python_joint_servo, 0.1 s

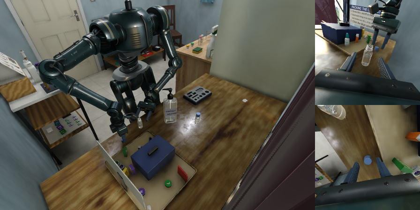R joints 63 79 -107 109 -112 53 -38, 306 -404 38, -1 -1 -100, 97 -25 -1, 50. L joints 31 2 -104 73 -83 -30 -57, 292 -238 46, 41 -90 -14, -91 -42 0, 62. Torso joints 452. Base. Camera 854 -678 744, -53 55 -65, 75 66 -5
right.servo_j([1.104, 1.385, -1.864, 1.897, -1.954, 0.917, -0.661])
right.gripper.move(0.050)
left.servo_j([0.541, 0.031, -1.817, 1.277, -1.457, -0.522, -0.993])
left.gripper.move(0.062)
torso.move(0.452)
base.move(0.000, 0.000, 0.000)

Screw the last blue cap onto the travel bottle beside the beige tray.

right.servo_j([1.112, 1.349, -1.917, 1.854, -1.965, 0.867, -0.648])
left.servo_j([0.558, -0.039, -1.836, 1.186, -1.467, -0.531, -0.933])
